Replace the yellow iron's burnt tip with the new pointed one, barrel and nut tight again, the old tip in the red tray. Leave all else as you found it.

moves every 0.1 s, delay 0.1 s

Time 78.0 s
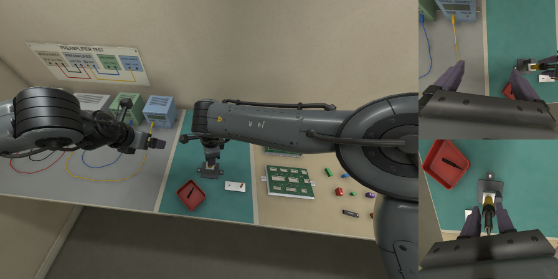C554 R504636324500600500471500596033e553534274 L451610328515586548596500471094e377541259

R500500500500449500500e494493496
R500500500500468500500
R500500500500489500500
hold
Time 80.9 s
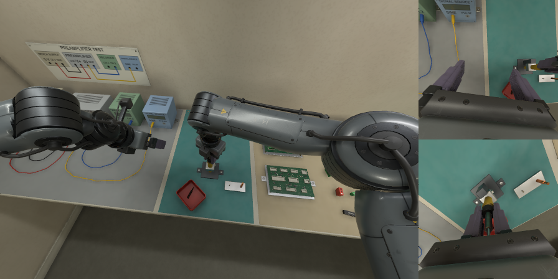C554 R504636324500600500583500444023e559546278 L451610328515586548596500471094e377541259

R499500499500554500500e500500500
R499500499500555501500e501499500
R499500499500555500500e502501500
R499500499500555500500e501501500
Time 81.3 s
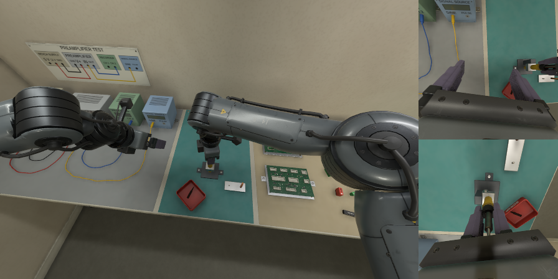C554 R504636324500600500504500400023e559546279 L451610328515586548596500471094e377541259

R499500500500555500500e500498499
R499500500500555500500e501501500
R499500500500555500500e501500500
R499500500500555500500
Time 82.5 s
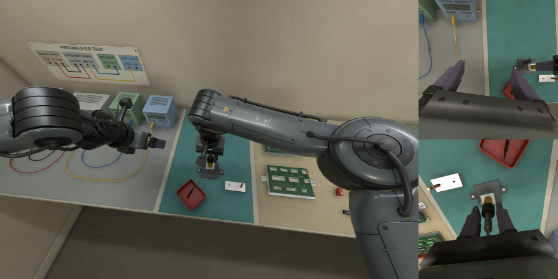C554 R503636324500600500401500514033e560550280 L451609328515586548596500471094e377541259

hold
R500500500500477500500
R500500500500454500500e496487497
R499500500500446500500
R500500500500445500500
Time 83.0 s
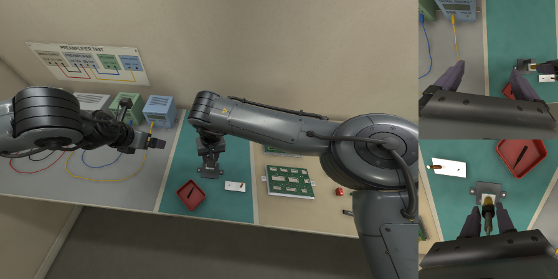C554 R504636324500600500405500470033e559548279 L451610328515586548596500471094e377541259

R500500500500445500500e495486495
R500499500500445500500
R500500500500445500500
R500500500500445500500e493485494
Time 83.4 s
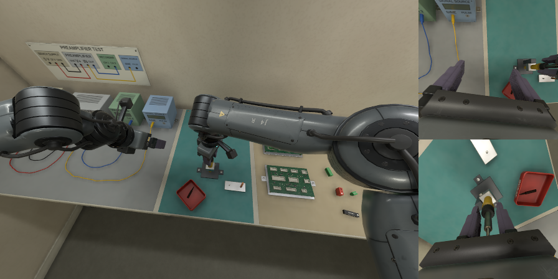C554 R503636324500600500459500409033e557541277 L451610328515586548596500471094e377541259

R500500500500445500500
R500500500500446500500
R500500500500446500500
R500499500500445500500e499496498
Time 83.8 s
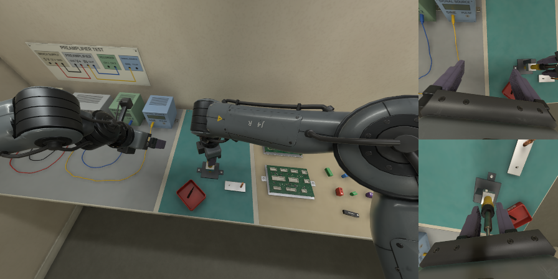C554 R503637324500600500540500408033e554536275 L451610328515586548596500471094e377541259

R500500500500445500500e502502501
R500501500500445500500e503502501
R500500501500445500500e501499499
R500500500500446500500e500498499
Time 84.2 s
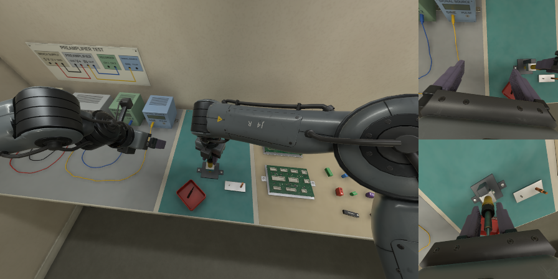C554 R503637324500600500595500468033e553535274 L451610328515586548596500471094e377541259

R500499500500445500500e501500500
R500499500500445500500e502500500
R500500500500445500500e501500500
R500500500500445500500e500499499
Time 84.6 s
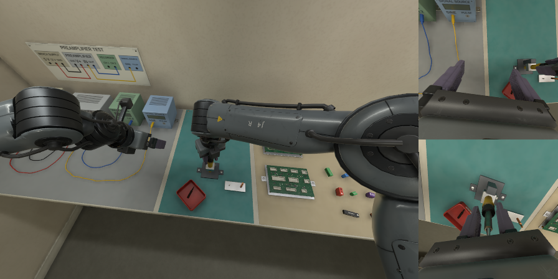C554 R504636324500600500587500549033e553535274 L451610328515586548596500471094e377541259

R500500500500445500500e500500500
R500500500500445500500e500500500
R500500500500445500500e500500500
R500500500500445500500e500500500
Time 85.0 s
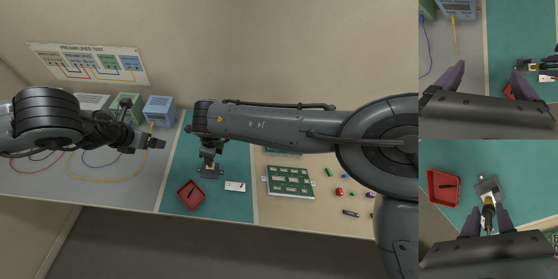C554 R504636324500600500522500598033e553534274 L451610328515586548596500471094e377541259

R500500500500445500500e499499500
R500500500500446500500e498498499
R500500500500445500500
R500501500500449500500
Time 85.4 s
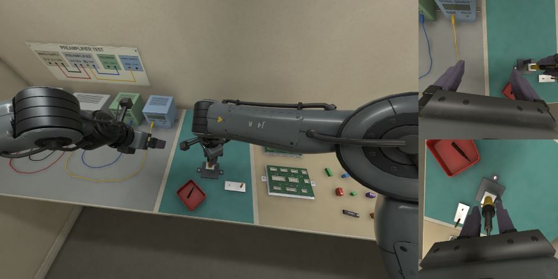C554 R503636324500600500443500582033e553534274 L451610328515586548596500471094e377541259

R500500500500468500500
hold
hold
R500500500500500500466
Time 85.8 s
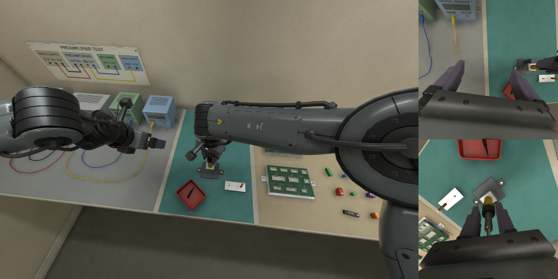C554 R504636324500600500416500554033e551531272 L451610328515586548596500471094e377541259

hold
hold
hold
hold
hold
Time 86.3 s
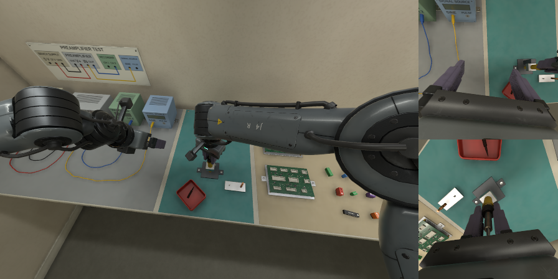C554 R504636324500600500416500554024e551531272 L451610328515586548596500471094e377541259

R500500500500504500500
R500500500500524500500
R500500500500544500500
R500500500499553500500
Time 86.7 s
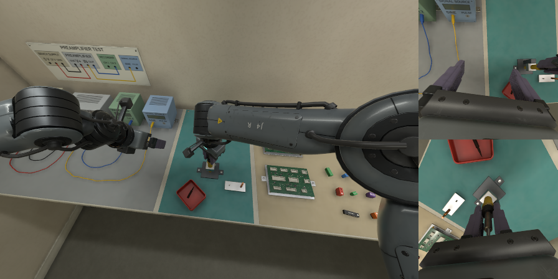C554 R503636324500600501432499573023e552532272 L451610328515586548596500471094e377541259

R500500500499555500500
R500500500500554500500
R500500500500555500500
R500500499500555500500
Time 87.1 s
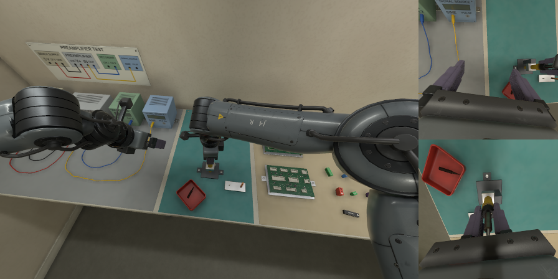C554 R503636324500600500507500600023e555538276 L451610328515586548596500471094e377541259

R500500499500555501500
R500500499500555501500
R500500499500554500500
R500500499500554500500e502503501
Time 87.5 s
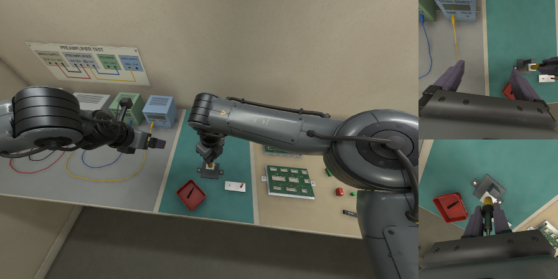C554 R503636324500600500579500561023e558545278 L451610328515586548596500471094e377541259

R500500499500555500500e500496499
R500500499500555500500e500500500
R500500499500555500500e501501500
R500500499500554500500e500497499
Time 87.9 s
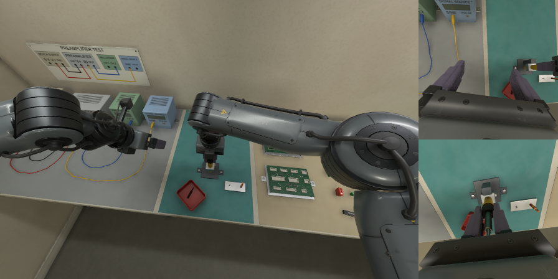C554 R504637324500600500598500482023e559546279 L451610328515586548596500471094e377541259

R500500499500554500500e500500500
R500500499500555500500e501501500
R500500499500555501500e500497499
R500500499500555501500e500499500
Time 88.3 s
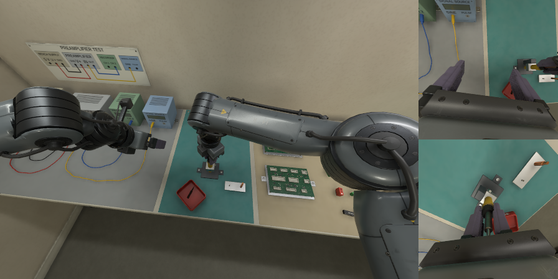C554 R504637324500600500562500421023e559547279 L451610328515586548596500471094e377541259

R500500499500555500500e501501500
R499500499500555500500e501500500
R499500499500554501500e501499500
R500500500500555500500e501500500
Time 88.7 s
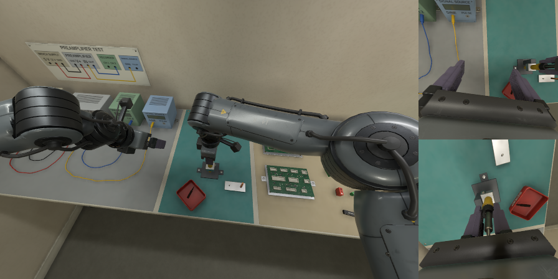C554 R504637324500600500473500404023e559546279 L451610328515586548596500471094e377541259

R500500500500555500500e501500500
R500500500500555500500e501501500
R500500500500555500500e500501500
R500500500500555500500e502504501
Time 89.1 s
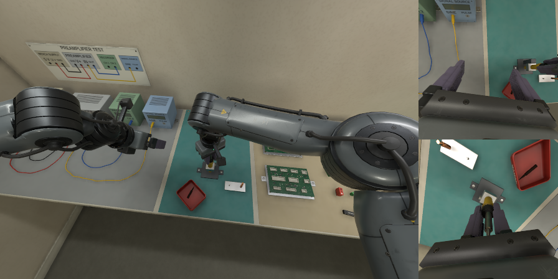C554 R504637324500600500415500447023e559546279 L451610328515586548596500471094e377541259

R500500500500551500510
R500500500500532500500
R500500500500511500500
hold
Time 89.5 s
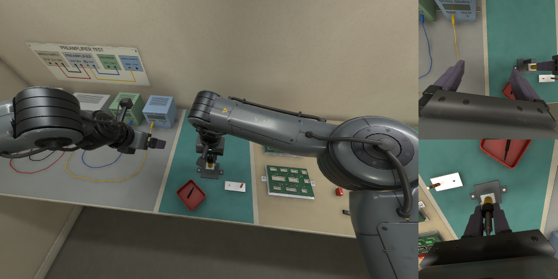C554 R504637324500600500401500514023e560549280 L451610328515586548596500471094e377541259

hold
hold
hold
hold
R500500500500478500500
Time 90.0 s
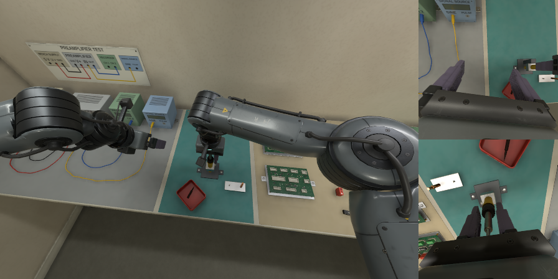C554 R504637324500600500401500514033e560549280 L451610328515586548596500471094e377541259

R500500500500456500500e497487496
R500500500500448500500
R500500500500448500500
R499500500500447500500e495485495
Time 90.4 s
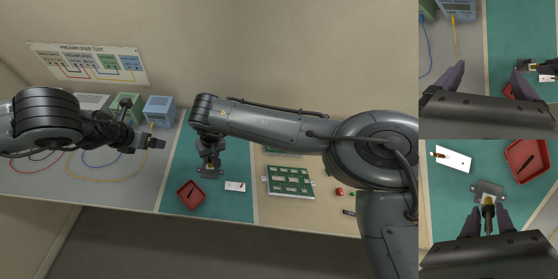C554 R504637324500600500412500453033e558545278 L451610328515586548596500471094e377541259

R499499500500447500500
R500499500500448500500
R501500500500448500500e494486494
R500500500500448500500
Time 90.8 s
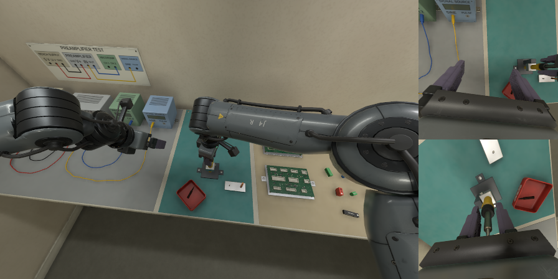C554 R503637324500600500472500404033e556540276 L451610328515586548596500471094e377541259

R500500500500448500500
R500500500500448500500e497494497
R500500500500448500500e500499499
R500500500500447500500e501501500
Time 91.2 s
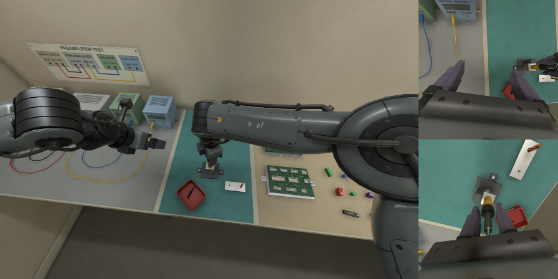C554 R504637324500600500549500413033e553535274 L451610328515586548596500471094e377541259

R500500500500447500500e502502501
R500500500500448500500e502501501
R500500501500448500500e500500500
R500500500500447500500e500498499
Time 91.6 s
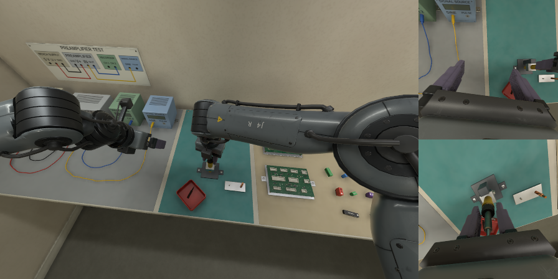C554 R504637324500600500597500475033e553535274 L451610328515586548596500471094e377541259

R500500500500447500500e500499499
R500500500500448500500e501500500
R500500500500448500500e500499499
R500499500500448500500e500498499
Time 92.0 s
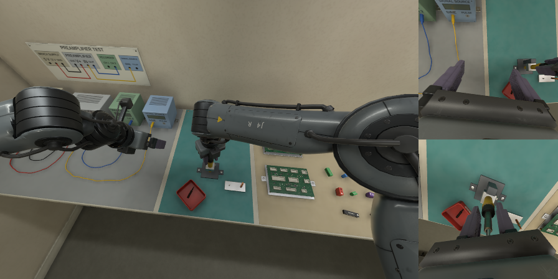C554 R504637324500600500586500552033e553535274 L451610328515586548596500471094e377541259

R500500500500448500500e500500500
R500500500500447500500e500500500
R500500500500447500500e501502501
R500500500500448500500e501500500
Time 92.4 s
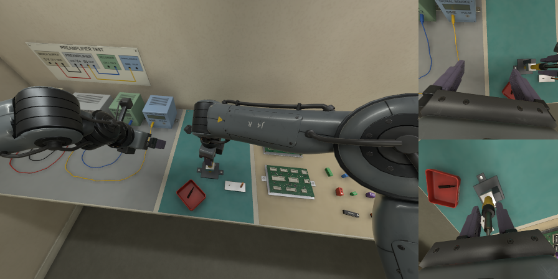C554 R504637324500600500523500597033e553535274 L451610328515586548596500471094e377541259

R500500500500451500500e500500500
R500500500500470500500
R500500500500490500500
hold
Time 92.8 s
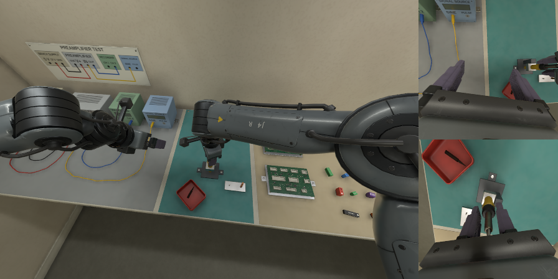C554 R504637324500600500467500594033e553535274 L451610328515586548596500471094e377541259

R500500500500500500466
hold
hold
hold
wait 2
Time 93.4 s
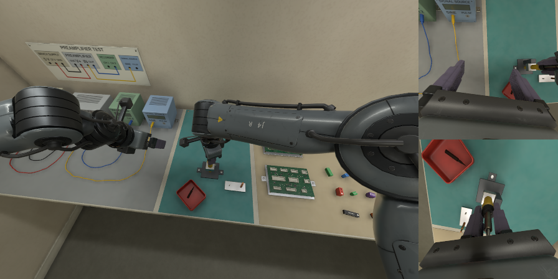C554 R504637324500600501467500594024e553534274 L451610328515586548596500471094e377541259

R500500499500503500500
R500500499500522500500
R500500499499542500500
R500500499499550500500
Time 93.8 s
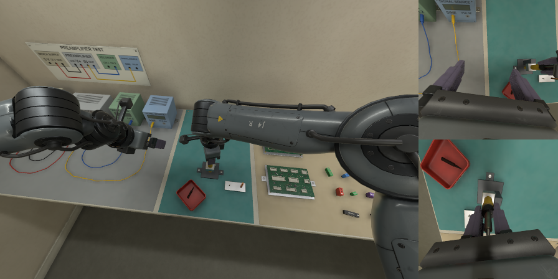C554 R504637324500600501489500599023e554535274 L451610328515586548596500471094e377541259

R500500499500551501500
R500500499500552501500
R500500499500552500500
R500500499499551500500
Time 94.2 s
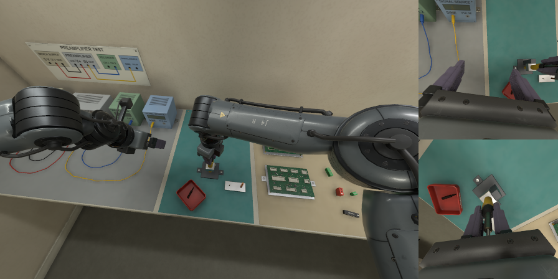C554 R504637324500600501554499584023e557542277 L451610328515586548596500471094e377541259

R500500499499551501500e504511504
R500500499500552501500e502504502
R500500499500552501500e500501501
R500500499500551501500e501502501
